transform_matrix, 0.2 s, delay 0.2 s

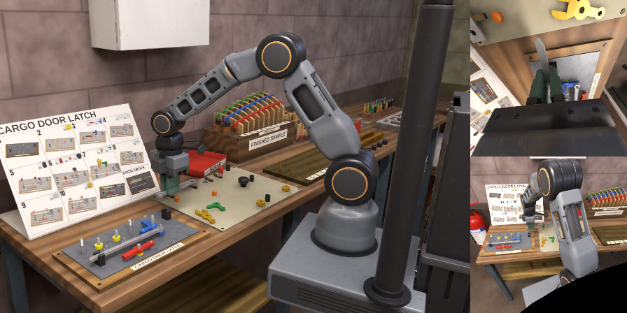R 525 43 93, 0 -1 -100, -97 25 0, 9. Base. Camera -83 941 562, 40 -86 -33, -90 -43 3
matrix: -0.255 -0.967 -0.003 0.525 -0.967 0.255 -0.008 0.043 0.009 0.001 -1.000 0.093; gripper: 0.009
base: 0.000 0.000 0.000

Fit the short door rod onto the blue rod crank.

matrix: -0.254 -0.967 0.004 0.534 -0.967 0.254 -0.004 0.096 0.003 -0.005 -1.000 0.071; gripper: 0.000
